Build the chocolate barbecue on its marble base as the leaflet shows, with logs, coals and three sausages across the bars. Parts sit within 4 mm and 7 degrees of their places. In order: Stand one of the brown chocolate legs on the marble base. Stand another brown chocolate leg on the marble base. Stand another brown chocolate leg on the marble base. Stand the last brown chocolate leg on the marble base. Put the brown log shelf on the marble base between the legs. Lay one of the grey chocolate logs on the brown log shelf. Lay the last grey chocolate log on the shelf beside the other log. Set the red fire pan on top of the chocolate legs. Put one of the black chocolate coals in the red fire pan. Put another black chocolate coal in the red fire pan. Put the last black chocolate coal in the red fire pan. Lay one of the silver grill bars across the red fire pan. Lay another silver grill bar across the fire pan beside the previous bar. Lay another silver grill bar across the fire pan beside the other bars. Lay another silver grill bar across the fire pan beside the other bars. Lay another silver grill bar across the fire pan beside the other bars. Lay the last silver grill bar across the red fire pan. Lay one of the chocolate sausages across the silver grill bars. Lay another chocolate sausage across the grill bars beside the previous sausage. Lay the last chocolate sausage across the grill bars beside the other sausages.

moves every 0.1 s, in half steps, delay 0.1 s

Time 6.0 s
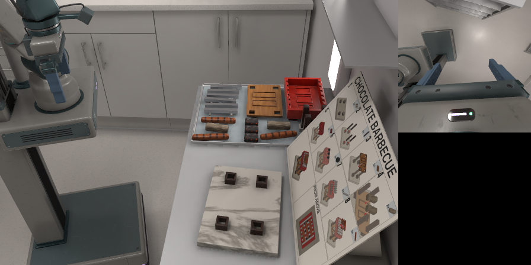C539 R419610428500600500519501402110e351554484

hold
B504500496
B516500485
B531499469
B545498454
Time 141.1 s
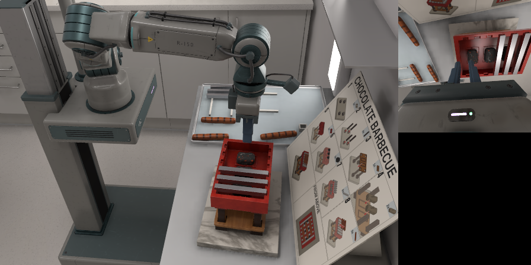C539 R520647424499600500481500402018e435584444

R492530609500496500500
R493532608
R493530608502498499500
R493530608502498499500
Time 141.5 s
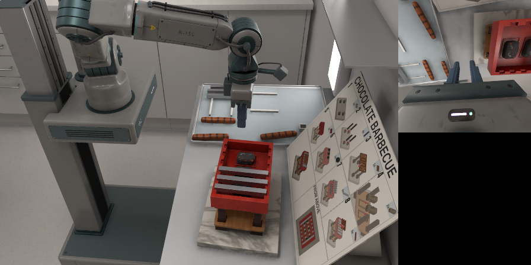C539 R518654446499600499483499401023e433578448

R493530608502496499500
R493530608
R493530608501498502500
R493530608501498502500e533490522
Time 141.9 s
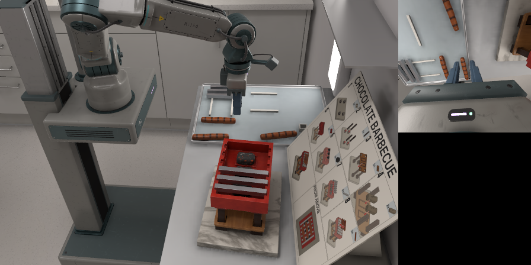C539 R517661471500600500485500401023e437573454

R493530608500496500500e537492521
R493532606
R493532606
R493532608502498499500
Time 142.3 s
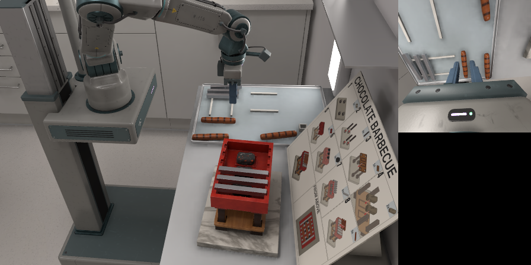C539 R516666491499600499487499401023e443572458

R493532606
R493534600
R495532585500498500500
R497526561
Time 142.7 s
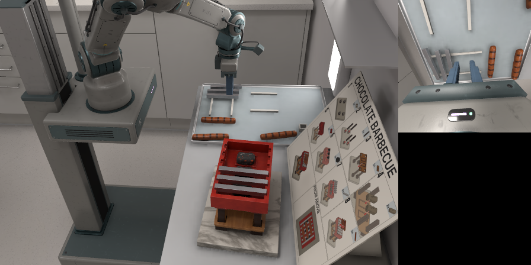C539 R515673512500600500488500401023e454571466

R497514534
R498506513
hold
hold
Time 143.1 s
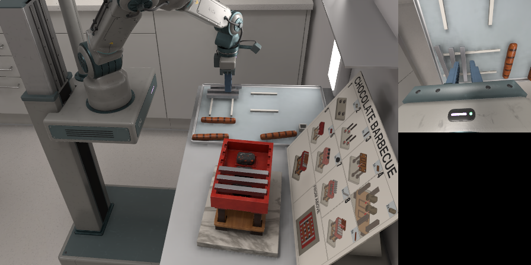C539 R514677521499600499489499401023e460571470

hold
R500508500
R500518500
R499530498
R499534498
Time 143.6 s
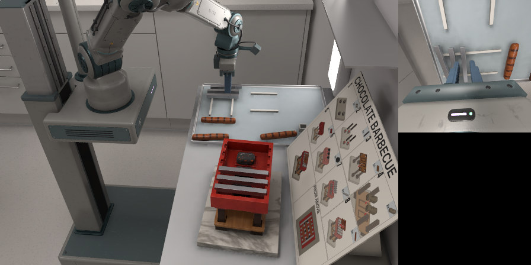C539 R514679521499600500489500401023e461572470

R498532501
R500524500
R500512500
hold
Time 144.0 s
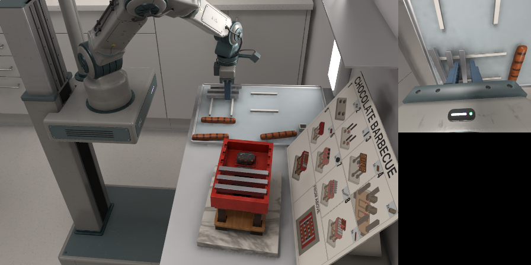C539 R514685521499600500489500401023e465575470

hold
R500500500500500500477
hold
hold
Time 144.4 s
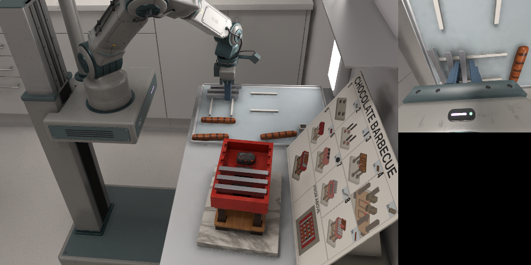C539 R514686521499600500489500401011e465575470

hold
hold
hold
R501484496
R501468487
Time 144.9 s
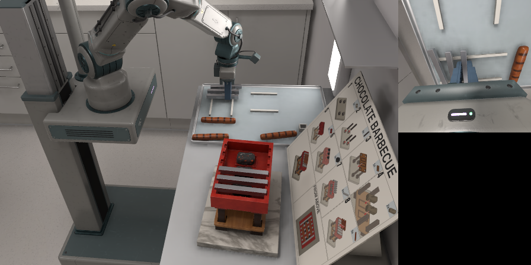C539 R514685521499600500489500401011e465575470

R502454456
R505450424500502500500
R507450400
R507454394500502500500
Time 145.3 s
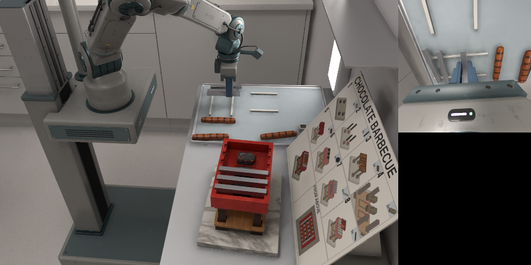C539 R515676510500600500488500401011e456572466

R507458392500502500500
R506462390
R508462390500502500500
R508462391498504501500e460514468
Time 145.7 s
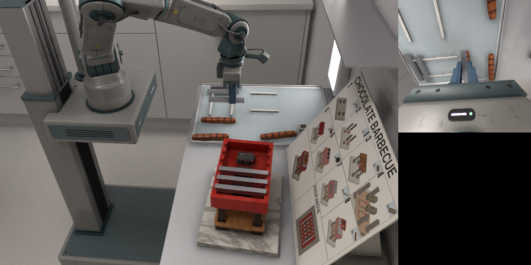C539 R516666485500600501487501401011e441572457

R508462391e465516471
R508462390500504500500e470516475
R508462390
R506462390
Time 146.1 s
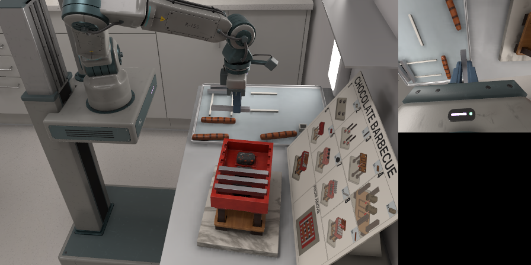C539 R517659465500600501484501401011e435574452

R508462390498502501500
R508462391498504501500
R508464391
R508464390498502501500
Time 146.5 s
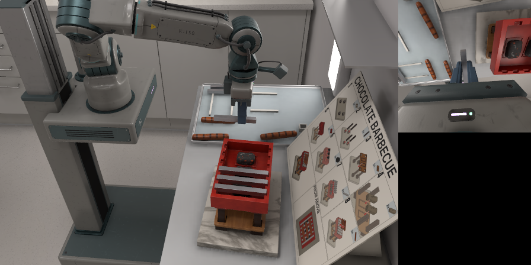C539 R519652443499600501483501402011e433578448

R507468388
R508474390500502500500
R508490390500504500500
R508504396
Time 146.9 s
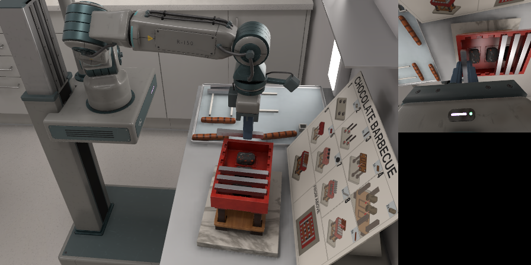C539 R520645420499600501481501402011e436584444

R507518423
R504524455
R501518483
R501506496
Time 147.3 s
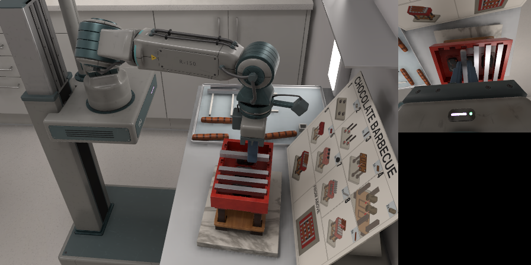C539 R521649405499600501480501402011e441592441

hold
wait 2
R500510500
R501520502
R501526502
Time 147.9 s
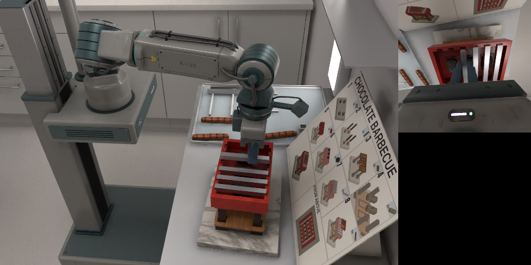C539 R521650405499600501480500402011e441592440

R500522500
R500514500
hold
hold
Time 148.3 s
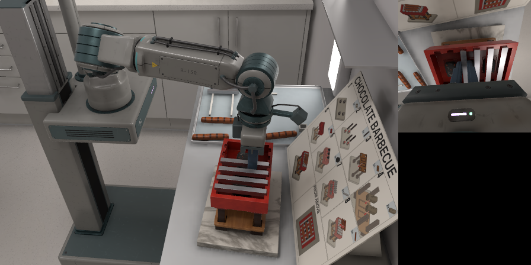C539 R521654406499600500480500402011e441594439

R500504500500500500510
R500504500500500500507
hold
hold
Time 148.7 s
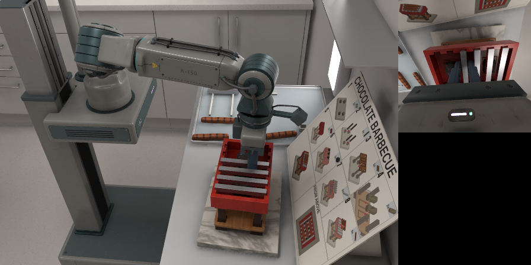C539 R522655406499600500480500402018e441594439

R500490500
R500476500
R498466521
R496464557
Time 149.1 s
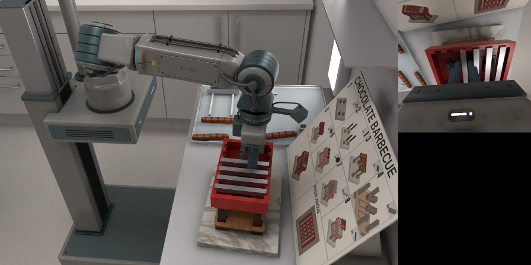C539 R521652406499600501480500402018e441593440

R494476587500498500500
R494492604
R493510608500498500505
R495518612
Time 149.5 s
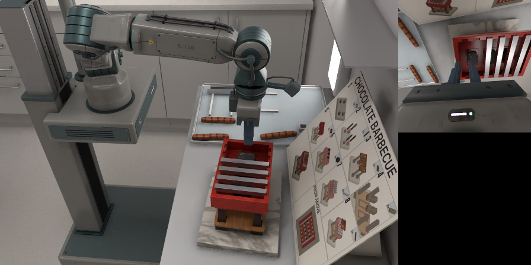C539 R520648423499600500481500402018e436585443

R493520612
R494522610502498499500
R493522608
R494522610502498499500
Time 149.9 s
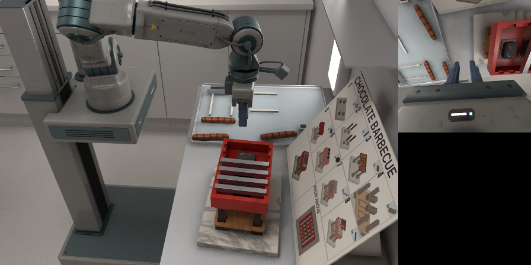C539 R519653446500600500482500402023e433578448

R494522610501496502500
R494522610
R493522608
R492522609502498499500
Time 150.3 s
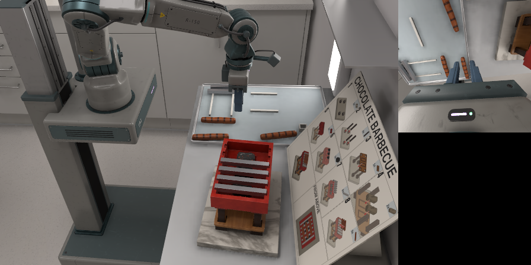C539 R518657469499600500484500401023e435574453

R492522610
R494524610500496500500
R496524609
R493524608
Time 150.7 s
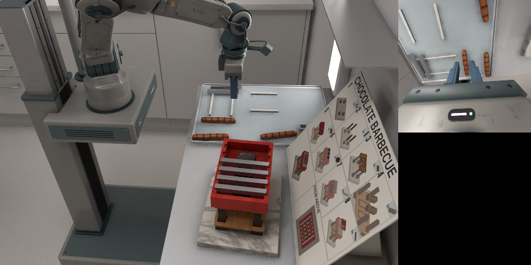C539 R517662491499600499486499401023e441570460

R493526606502498499500
R493530606
R494538604e559508533
R495544597500498500500
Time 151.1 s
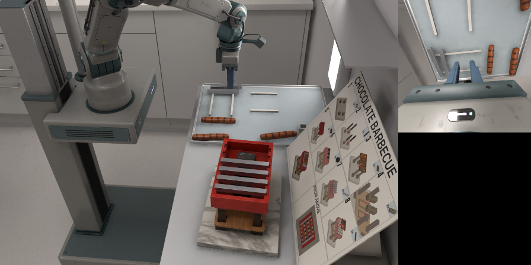C539 R516668513499600500487500401023e451568468

R495544578
R498536551
R499524525
R498512509502498499500
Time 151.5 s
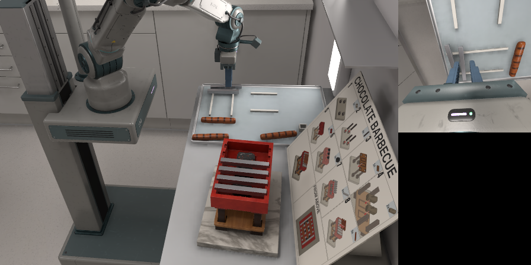C539 R515676527499600499488499401023e462570474

hold
hold
hold
R500506500
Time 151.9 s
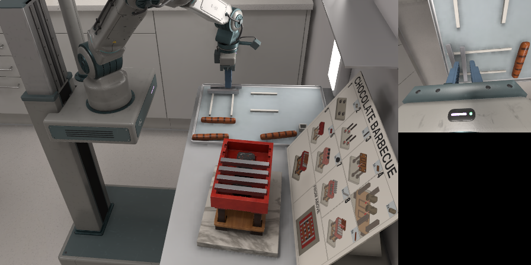C539 R515677528499600500489500401023e464571474

R500516500
R500528500
R500536500
R499532498
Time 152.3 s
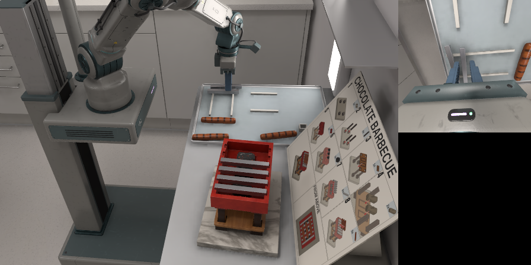C539 R515681528499600500489500401023e465572474

R500524500
R500512500
hold
hold
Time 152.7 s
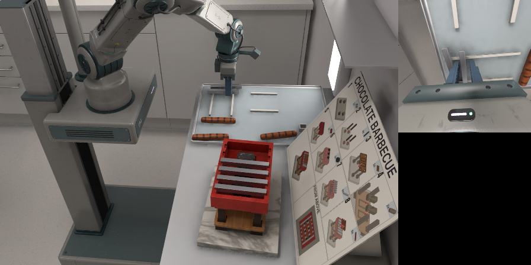C539 R515685528499600500489500401023e468575474

R500500500500500500477
R500500500
hold
hold
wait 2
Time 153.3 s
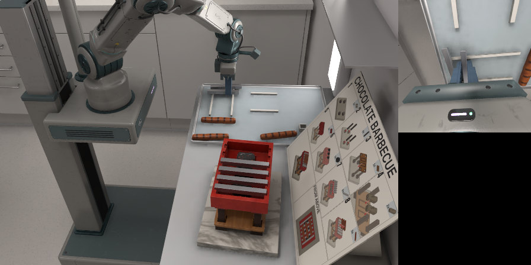C539 R515685528499600500489500401011e468575474

R499484496
R501468487
R504456457500502500500
R506454426
